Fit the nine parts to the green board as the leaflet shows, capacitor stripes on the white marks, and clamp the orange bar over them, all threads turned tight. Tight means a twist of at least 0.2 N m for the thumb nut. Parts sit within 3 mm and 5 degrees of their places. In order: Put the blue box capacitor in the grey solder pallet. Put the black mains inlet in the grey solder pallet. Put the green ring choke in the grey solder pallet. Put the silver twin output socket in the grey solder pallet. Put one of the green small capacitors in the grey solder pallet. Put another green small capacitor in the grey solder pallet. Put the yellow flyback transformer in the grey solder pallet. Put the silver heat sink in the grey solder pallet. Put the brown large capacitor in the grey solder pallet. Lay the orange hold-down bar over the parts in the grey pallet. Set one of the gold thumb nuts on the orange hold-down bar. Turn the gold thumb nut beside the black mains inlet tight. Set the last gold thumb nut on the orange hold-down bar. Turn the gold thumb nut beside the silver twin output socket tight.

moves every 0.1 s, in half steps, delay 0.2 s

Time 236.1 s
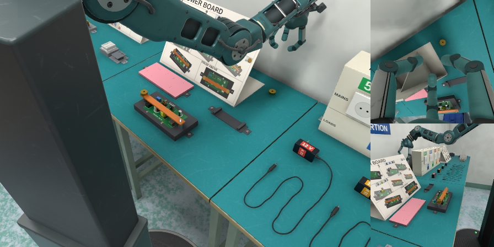C545 R582636475501597523472522407037t500473653i524514653m477513652e524595407

R500544500e500546500
R500546500e500546500
R500546500e500546500
R500546500e498546501
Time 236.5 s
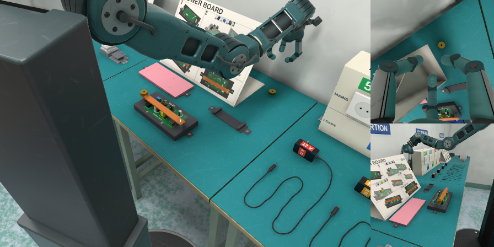C545 R582646475501597522472522407037t500473653i524514653m477513652e524605407

R500544500e498546501
R500544500e498546501
R498542501e500546500
R498544501e500544500
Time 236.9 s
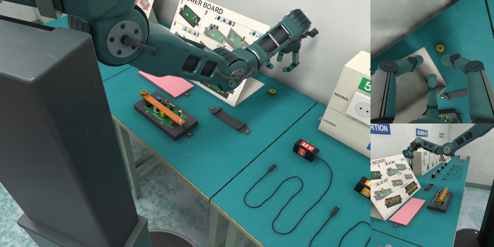C545 R582656475501597523472522407037t500473653i524514653m477513652e524615407

R500544500e500542500
R500542500e500542500
R500542500e500544500
R500544500e500544500
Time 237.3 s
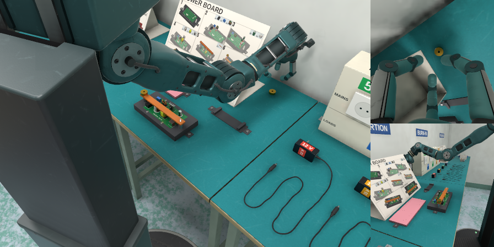C545 R582666475501597522472522407037t500473653i524514653m477513652e524624407

R500542500e500544500
R500538500e500544500
R500528500e501540502
R500518500e501526502
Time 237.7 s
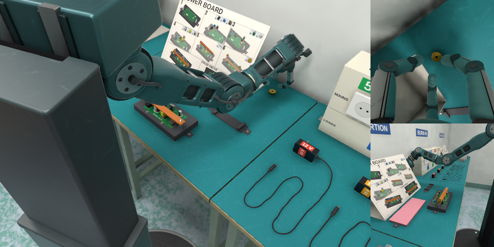C545 R582675475501597523472522407037t500473653i524514653m477513652e524633407

hold
hold
hold
hold
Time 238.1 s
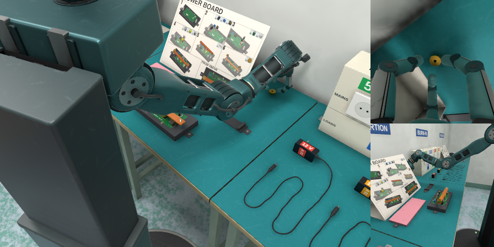C545 R582678475501597523472522407037t500473653i524514653m477513652e525636407

R502520499
R502536499
R501536497
R499524498
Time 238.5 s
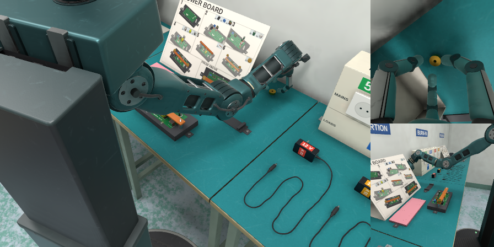C545 R582680475501597522472522407037t500473653i524514653m477513652e524637407

R500512500
hold
hold
Rt500504499i499499500m502499500
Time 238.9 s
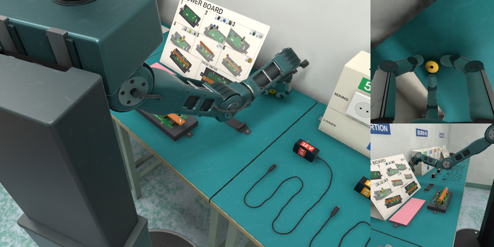C545 R583684475501597523472522407037t500473653i523513652m477513652e524637406

Rt500506499i497498500m504498500
Rt500506500i497498501
Rm504498500
Rt500499500i501501501m501500500
Rt500505498i495497498m507496497
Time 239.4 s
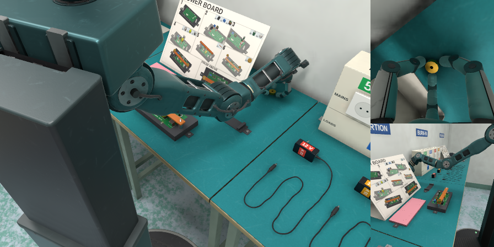C545 R583684475501597523472522407028t500478652i520511652m480512652e524637406

R497506499496500502500t500510496i489493495m512493494
R496506491487500502500t500514494i484491492m516491491
R495504480476500500500i487493494m514492493
R494506474470500501500t500510496i490494496m511493495
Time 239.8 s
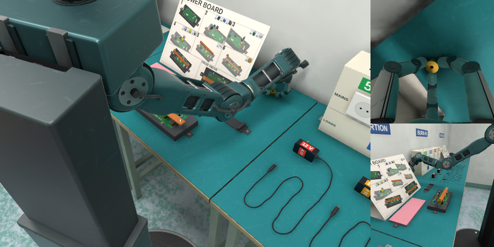C545 R582684475501598521472520406021t500481652i516509651m484509651e524636407

R496506473470500501500t500509496i491495496m510494496
R497506479478500501500t500509497i492495496m509494496
R498506490t500507497i493496496m508495496
Rt500506498i495497497m507495497
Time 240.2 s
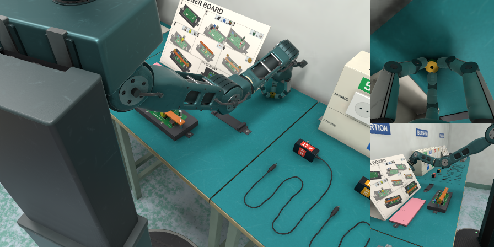C545 R582684470501600502472502404020t500481651i516509651m484509651e525632411

Rt500505498i496497498m505496498
Rt500506498i495497498m506496497
Rt500511496i490494495m512492494
Rt500512495i488493494m513491493
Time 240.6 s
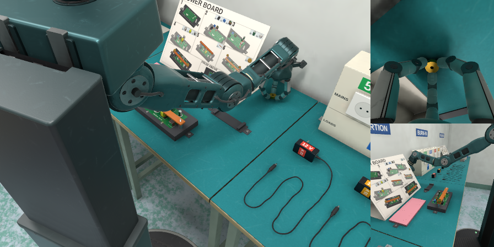C545 R581684469500600500472500404021t500481652i516509651m484509651e525632411

Rm513491493
Ri488493494m513491493
Rm513491493
hold
Rm513491493
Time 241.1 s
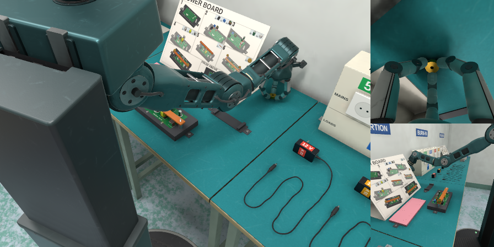C545 R581684470501600500472500404020t500481652i516509651m484509651e525632411

R501500497m513491493e500494500
R501490497m512491493e500484500
R501476497m512491493e500472500
R500460500t500508497i494495497m508494496e500462500
R500450500i494495497m508494496e500456500
R498444501i494495497m507494496e501454502
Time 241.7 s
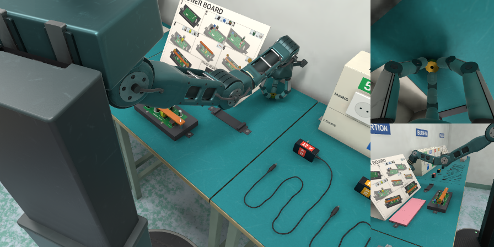C545 R582681469500600500472500404020t500481652i516509651m484509651e525627411

R500446500i493495496m508493496e501454502
R500452500i493495496m508493496e500456500
R500456500t500508496i493495497m508493496e500456500
R500458500i494495497m508493496e500456500
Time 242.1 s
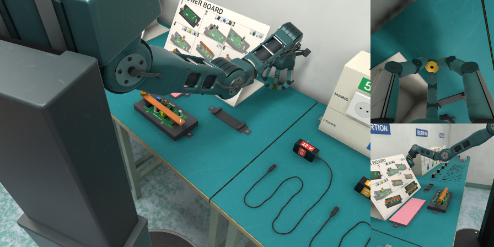C545 R581670469500600500472500404020t500481652i516509651m484509651e525617411

R500456500i494495497m508493496e500456500
R500456500i493495496m508493495e500456500
R500454500i493495496m508493495e500456500
R500458500i493495496m508493495e500456500
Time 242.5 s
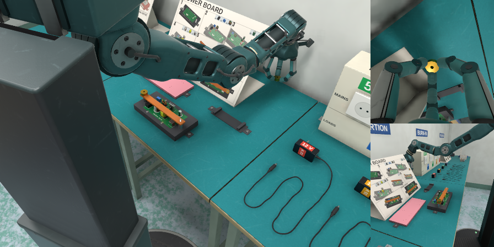C545 R581661469500600500472500404021t500481652i516509651m484509652e525608411

R500458500i494495497m507493496e500456500
R500456500i494495497m507493496e500456500
R500456500i494495497m507493496e500458500
R500460500i493495496m507493496e500460500
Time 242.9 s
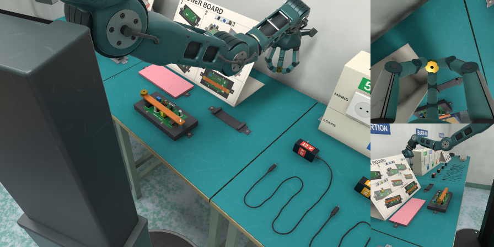C545 R581651469500600500472500404020t500481652i516509651m484509651e525599411

R499462498i493494496m507493496e500460500
R500458500i494494496m507492496e500458500
R500458500i494495497m507492496e500458500
R498462501i494495497m507492496e500458500
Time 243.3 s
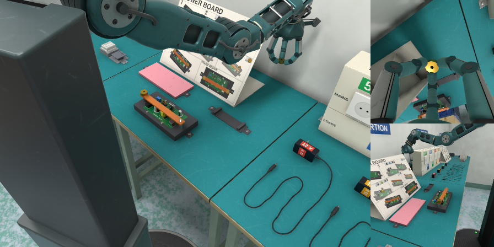C545 R581643469500600500472500404020t500481652i516509651m484509651e525590411

R498470501i494495497m507492496e499458498
R500480500i494494497m507492496e500472500
Rt500509496i494494497m507492496e500488500
Ri494494497m507492496
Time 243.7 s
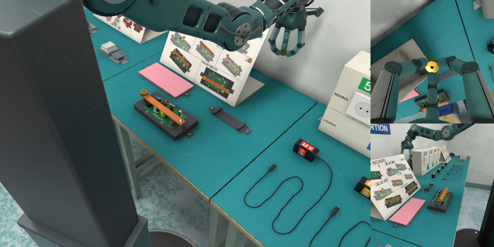C545 R581635469500600500472500404021t500481652i516509651m484509651e525582411

R500498500i494494496m507492495
Ri494494496m507492495
Ri494494497m507492496
R497500499502500499500i494495497m507492496
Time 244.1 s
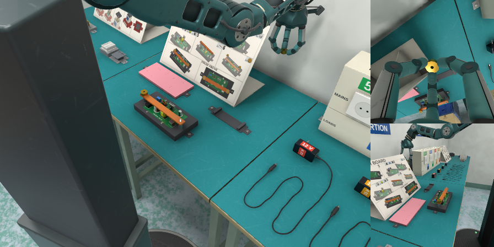C545 R581635469500600500472500404020t500481652i516509651m484509651e525582411

R489504490511500490500i494495497m507492496
R477508480517500481500i494494497m507492496
R469512472522498476500i493494497m508492496
R466510470524496475500t500511495i490492495m510490494
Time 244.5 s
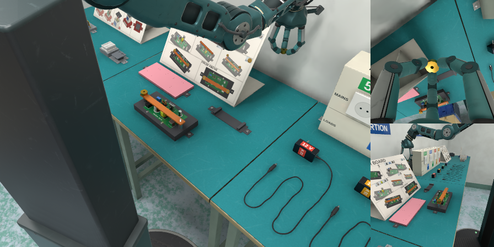C545 R580636468505600505472506404021t500481652i516509651m484509651e520592406

R451518457524494475500t500512494i489491493m512489493
R431526444519490475500i489491493m511489493
R420532438515486480500i489491494m511489493
R417532437509484482500i490492494m511489493
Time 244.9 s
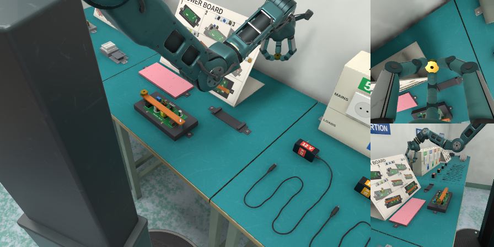C545 R572639461522595522478527406020t500481651i516509651m484509651e502610391

R416532440505482487500i490492494m511489493
R417530446500478491500i490492494m511489493
R416532449496476495500i490492494m511489493
R415532452494474496500i490492494m511489493
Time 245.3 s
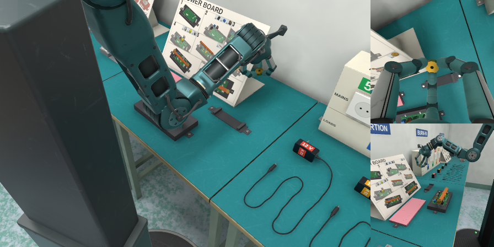C545 R554645448530590531493534406020t500482651i516509651m484509651e483619375

R412532455490472498500i490492494m511489493
R410530459488468499500i490492494m511489493
R409530461487464500500i490492494m511489493
R410532463486460502500i490492494m511488493
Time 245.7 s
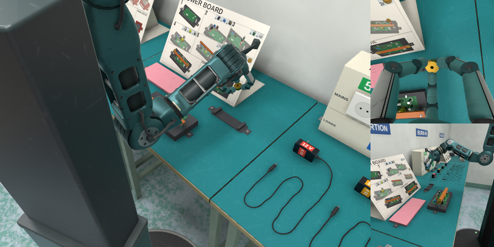C545 R536651438527591532513529405020t500482651i516509651m484509651e469621365

R408530468482456504500i490492494m511488493
R408528473478452506500i490492494m511488493
R407520476475444507500i490492494m511488493
R406514478472438511500i490492494m511488493
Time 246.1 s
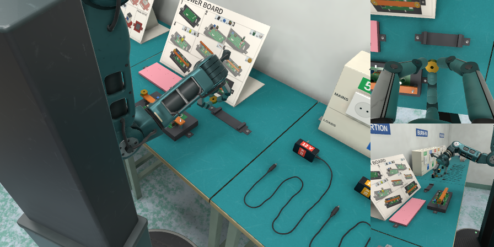C545 R516658431517594528541519411020t500482651i516509651m484509651e462620360

R420522485465432514500i490492494m511488493
R440532491461434516500i490492494m511488493
R468524497473456513500i490492494m511488493
Rt500512494i490492494m511488493
